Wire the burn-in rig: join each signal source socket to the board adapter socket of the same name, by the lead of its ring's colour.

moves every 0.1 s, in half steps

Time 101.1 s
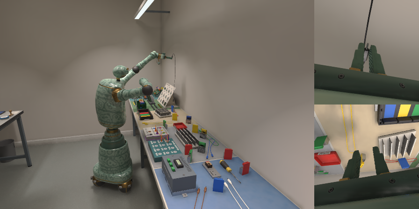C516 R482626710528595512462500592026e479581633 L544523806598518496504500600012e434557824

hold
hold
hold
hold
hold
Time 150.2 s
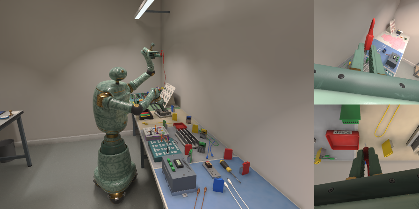C516 R515639673542588523446503584010e458613601 L509513678568517428427500431011e482557765

R499500502
hold
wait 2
R497492477500504500500 L503512508
R494486451500510500500 L509524515502502501500
R490478425501514503500 L512532521502506501500
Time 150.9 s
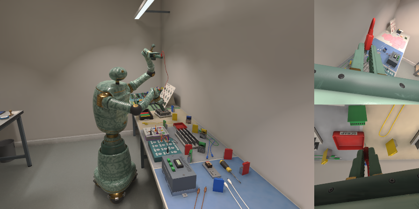C516 R515637667543588522450503587010e457613597 L510516680567518428426500432011e482560767

R488472405500516504500 L514536522502506501500
R488470396500518504500 L513540519501506498500
R488470396499520502500 L511542514501506498500
R486470395499520502500e458482437 L511548509502506501500
R486468395498520504500e457482444 L507552503502506501500
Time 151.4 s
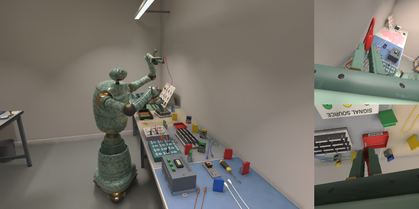C516 R511629639544589515466502594010e447607579 L514528685563518424423501436011e485570774

R487470393498520504500 L505556494502506501500
R489470394499518502500 L503560488500506500500
R488468396501518503500 L501564483501506498500
R486470395499520502500 L499566478503506499500
R488470396500520500500 L493568471502506501500
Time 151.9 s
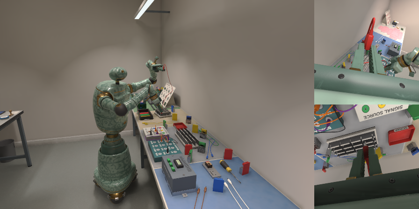C516 R508621610545589507483501599010e434602565 L514546680559518421419502441011e487582778

R488468396500520500500 L490570465502506501500
R487470398500520500500 L488574457500506500500
R487470398500520500500 L486576452500508500500
R488470396500520500500 L483578446
R487468393498518499500e468494483 L481580441503506499500
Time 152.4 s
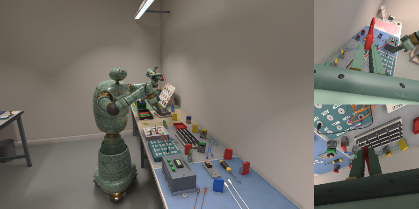C516 R505613582545589499501500600010e422598557 L511567667554519418416502445011e491592775

R486468395498518499500 L477580435501506498500
R488470396498520499500 L475582429500506500500
R488468396499520497500 L475582423500506500500
R488470396499520497500 L473584418500506500500
R488468396499520497500 L471586408500506500500
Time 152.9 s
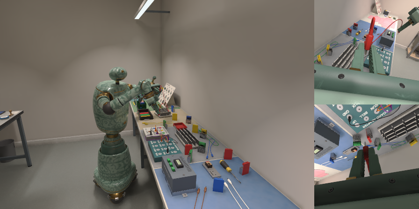C516 R502605553546589491519500598010e416595555 L505589646549519415413503450011e496606759

R488468400499518497500 L469582407501506498500
R489474418499516497500 L474568420501506498500
R491482441499512497500 L481548441
R495490472498506499500 L490526469500502500500
hold
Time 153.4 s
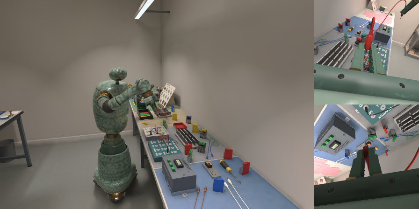C516 R500600536546588487529499596010e416593555 L500603630547519414412503453011e497617742

hold
hold
hold
hold
B498499505
B494497518
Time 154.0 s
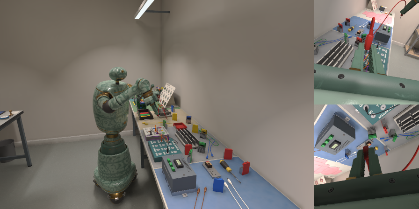C516 R500600537546588487528500596010e416593555 L500603630547519414412503453011e496617743

B489495536
B484492550
B481491558
B481491558
B484492549
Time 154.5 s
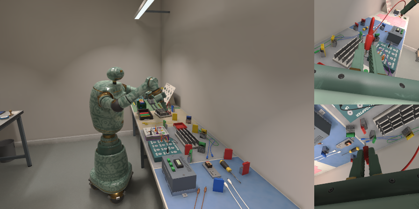C516 R517600560547588495511500599010e431593562 L500603651562519424422503438011e476617761

B489495534
B495498516
hold
hold
R498498499
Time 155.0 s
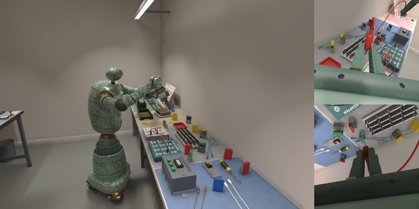C516 R522600568547588498505500600010e436593565 L499603658566519428426503433011e468617766

hold
hold
hold
R500540500 L498520499
R500580500 L497544501
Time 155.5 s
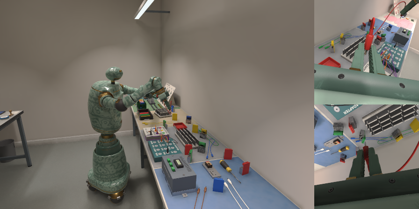C516 R522603568547588498505500600010e435594564 L499605658566519428426503433011e468618766

R501606498 L497562501499500497500
R501614498 L497570501
R498620499500498500500 L497570501499500497500
R498618499 L497562501
R498618499 L497548501
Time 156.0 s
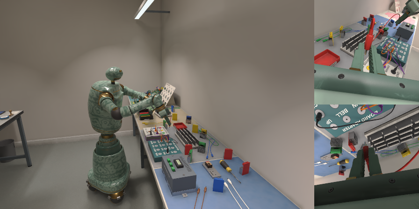C516 R522634567547588498504500600010e428608559 L499622658567517427426504433011e463631768

R497616501 L497536501
R497598501 L500518500
R497578501 L500506500
R497554501
R497534501
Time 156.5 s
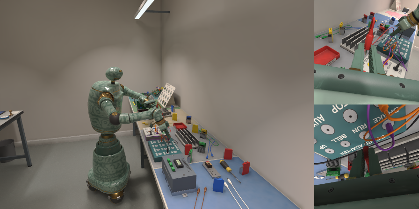C516 R522659567547588498504500600010e425617559 L499628658567518427426504433011e461634769

R499516502
hold
hold
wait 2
R503504497
R508512497
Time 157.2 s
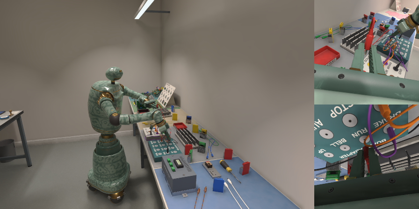C516 R523662567547588498504500600010e425618559 L499627658567517427426504433011e461634769

R505514498
R502510501501500498500
R498512499
R498514499
R498510499
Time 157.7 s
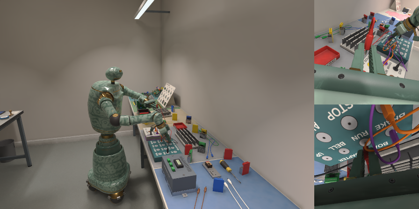C516 R523665567549587498504500600010e425619560 L499627658567517427426504433011e461634769

hold
hold
hold
R500504500
R498500499
R496498500
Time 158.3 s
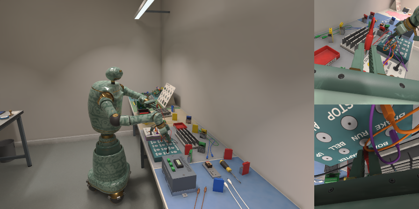C516 R523665567548588498504500600010e425619560 L499628658567518428426504433011e461634769

hold
R496504500
R497510501
hold
hold
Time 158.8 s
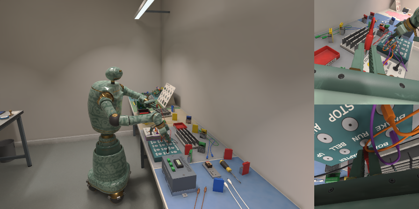C516 R523665567549587498504500600010e424619560 L499627658567517427426504433011e461634769

R497504501
R497500501
R497498501
hold
R499504502
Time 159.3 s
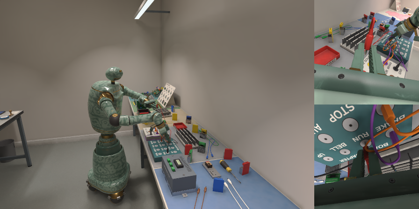C516 R523665567548588498504500600010e424619560 L499627658567518427426504433011e461634769

R499508502
R499510502
hold
hold
R500500500
R500490500
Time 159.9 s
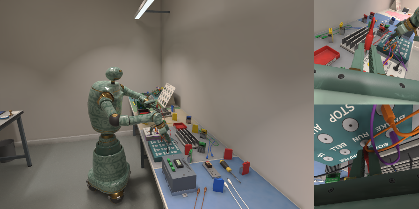C516 R523665567548588498504500600010e424619560 L499628658567518428426504433011e461634769

R504488502501498492500
R504492502501500483500
R503498499499500487500
R501504498
R500510500501500498500
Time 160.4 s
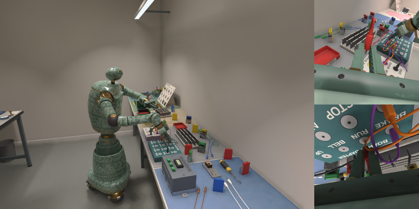C516 R524664567555584498504499600010e422620558 L499627658567518428426504433011e461634769

R499512502
R497508501
hold
hold
hold
R498506499
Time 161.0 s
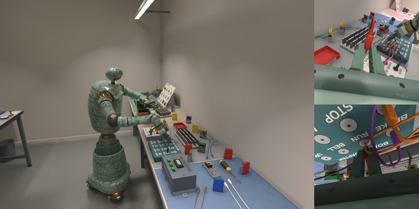C516 R524666567556583499504499600010e421620558 L499627658567518427426504433011e461634769

R498512499
R500524500500500504500
R502532501499500506500
R502528501
hold
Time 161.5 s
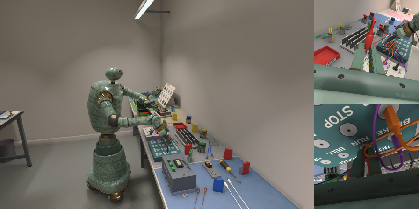C516 R524668567555584498504499600010e422622559 L498627659567517427426504433011e461634769

hold
R498510499501500503500
R496500500500500500517
R496498500
hold
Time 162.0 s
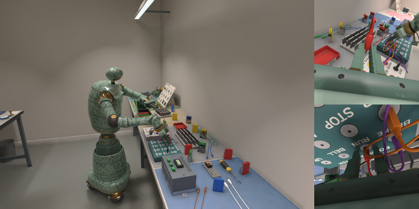C516 R524668567555584498504499600027e421621559 L499628658567518428426504433011e461634769

hold
R500490500500500500513
R500450500e501476494
R500406500
R498380505499496502500
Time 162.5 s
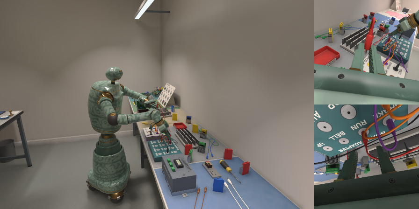C516 R523655567555583498504499600040e422617558 L499627658567517427426504433011e461634769

R493374515499490506500
R480386544501478512500
R467402577502468516500
R455432605500458520500
R447458623502454521500
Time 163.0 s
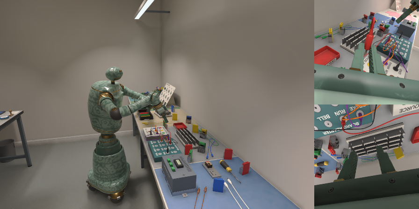C516 R515629585543590512477498597040e427607559 L499627658567517427426504433011e461634769

R443474630506452520500
R443478632509450519500 L502500495
R444478633510450518500 L527504470498500499500
R449478633509454515500 L549510445
R465484631508464510500 L554512439
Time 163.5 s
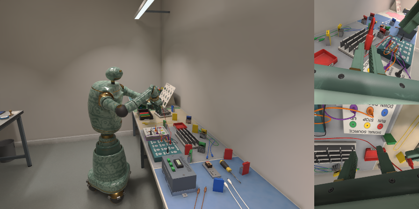C516 R501623620520593531440487579040e436604564 L506629650567517427426504433011e463634763

R484492629507474508500 L545510448
R509502601506486505500 L526506472
R528508565504494502500
R521508531
hold
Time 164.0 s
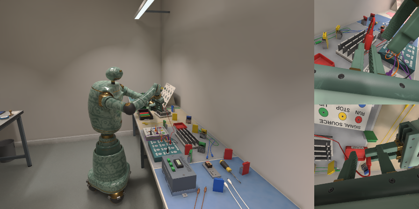C516 R505624639514592536433482572040e448603575 L511630645567517427426504433011e465633756

hold
R498498499500500500500
hold
R503500503500500500487
R516504514
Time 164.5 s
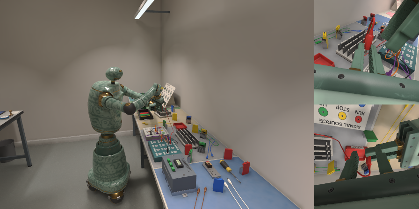C516 R505624640514592536433482572027e448603576 L511630645567517427426504433011e465633756

R528506526501500503500
R529506528
R523504521
R512500512
R503498503501500498473
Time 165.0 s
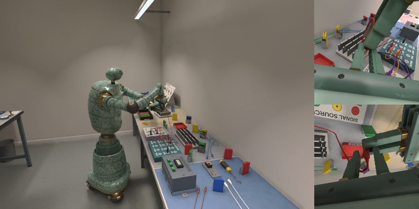C516 R511625645513592536433481572026e453604583 L511630645567517427426504433011e465633756

hold
hold
hold
L498498499500500500516
hold
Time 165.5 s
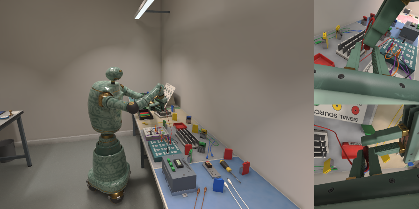C516 R511626645513592537433481572010e453604582 L511630645567517427426504433027e465633756

hold
hold
L496498505
L478494525
R497506501497504501500 L456490548
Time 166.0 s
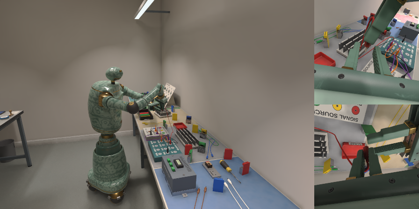C516 R511626645513592536433481572010e453604582 L508630648567517427426504433027e464633758

R482536505490530502500 L441488563501498512500
R471572507481558503500 L434490569507494529500
R473592501478576499500 L431494570514488552500
R485598495478584495500 L429502571520482573500
R494596495484572493500 L429506571526474584500
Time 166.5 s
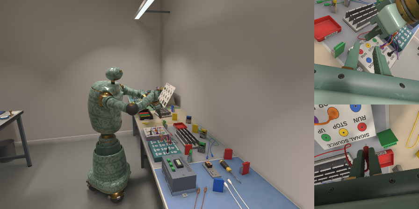C516 R507648645528596507487497599010e452606581 L490629667559552438437481425027e465626769

R497590497490550493500 L428506568529468586500e530386496
R497570497495526496500 L428502568534462581500e524366495
R497544497 L426500572538456576500e513360495
R498520499 L422496577542450572500
L418492579545448566500
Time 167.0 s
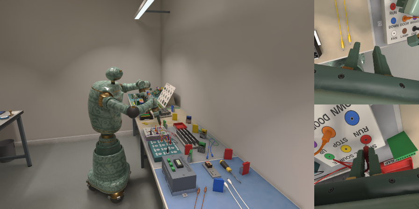C516 R506661644531595499504500600010e453613583 L470629686521595479489481402027e469593769

L427488570541456551500
L441490557532468536500
L465494533519482522500
R500500500 L486496511
hold
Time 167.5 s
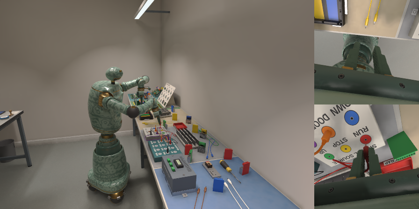C516 R507661644531595499504500600010e453613583 L460628696500600499511499401027e466578769

hold
R497508501
R497516503
R498520504
R499518502
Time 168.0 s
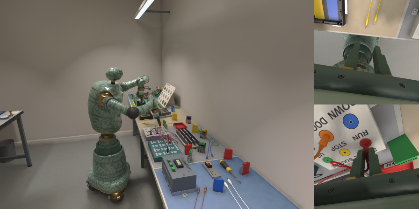C516 R506665645531595499504500600010e453614584 L460628696500600500511500401027e466578768

R498510499
hold
L499500502
hold
hold
R498506499
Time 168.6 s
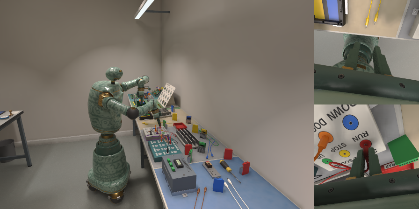C516 R506665645531595499504500600010e452615583 L460628696500600500511500401027e466578769

R500512500
R500526500499500502500
R502538501
R500534500
R500526500501500503500
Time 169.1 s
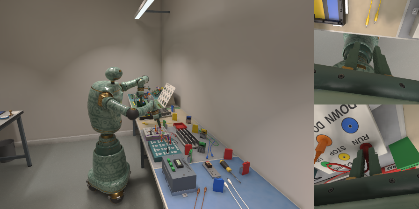C516 R506668645532595499504500600010e452617584 L459628696501600500511500401027e466578769

R500524500
hold
R500522500
R500512500
R498500499499500502517
R497498501
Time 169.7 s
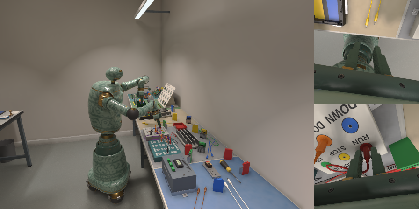C516 R506668645531595498504500600027e452617584 L460628696500600500511500401027e466578769

hold
R497496501
R498490499 L498506499
R498456499 L498538499
R498416499 L498572499
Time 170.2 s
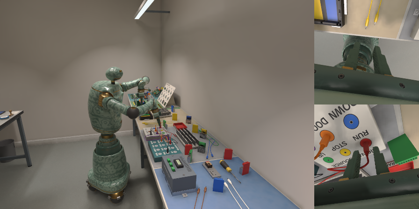C516 R506662645531595499504500600027e453614583 L460633696500600500511500401027e467580768

R496390500 L498596499
R495380502500498500500 L498608499502502501500
R494376508504486500500e501438498 L498612499
R493376515509474500500e498448499 L499606497e503592497
R491376520512464499500e496452498 L499586497
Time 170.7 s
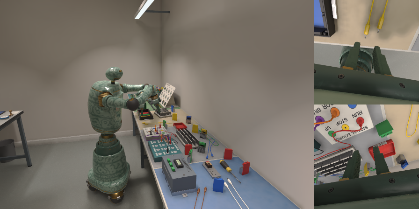C516 R504629647531595507490496599027e453597583 L460662696499600501510501401027e470602767

R488376526512458497500e497456501 L498562499
R488376527515456496500e499460506 L497532501
R487378529516454494500
R486376531516454490500 L500500500
R485378533514458489500
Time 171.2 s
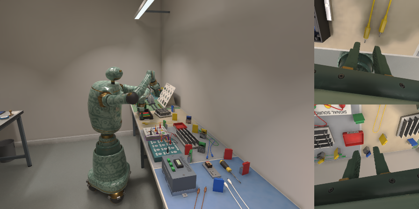C516 R501595655529590533449485585027e453586584 L460668695500600501510501401027e469609767

R484384541514464489500
R481400551511470490500
R484444554508482493500
R487490549e514502526
R493508530
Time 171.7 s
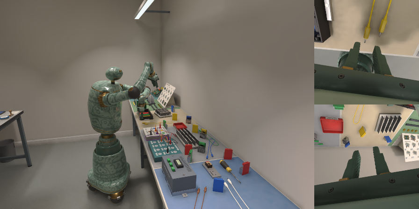C516 R496579667527586544434483573027e455577593 L460668696500600501510501401027e469609767

R498506510500500500500
R497500501
hold
L499504502
L498534504498498499500
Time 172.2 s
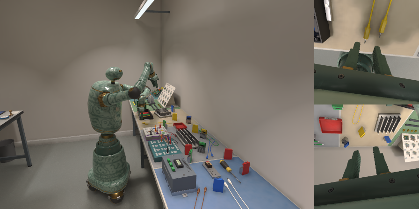C516 R496579668527586544434483573027e456578593 L460669696500600500510500401027e469610767

L498566504498496499500
L498566504
L498548504
L497524501
L498506499501500498473
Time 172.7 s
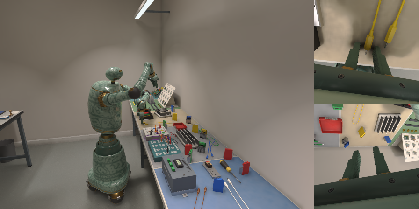C516 R496579668527586544434483573027e456578593 L459682696500600500512500401027e467620768

hold
hold
hold
L500492500
L503458499
L509420500
